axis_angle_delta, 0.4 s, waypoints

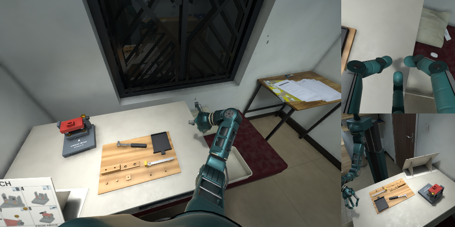R 599 201 143, 35 41 -84, 58 -80 -15, 25, tips 0 -21 153, 18 10 152, -18 10 152. Base. Head 34 46. Camera 97 46 742, 58 39 -71, 56 -83 0

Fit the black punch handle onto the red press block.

position: -0.1 0.0 0.0; gripper: 2.5; thumb: 0.0 0.0 0.0; index: 0.0 0.0 0.0; middle: 0.0 0.0 0.0
base: 0.0 0.0 13.9
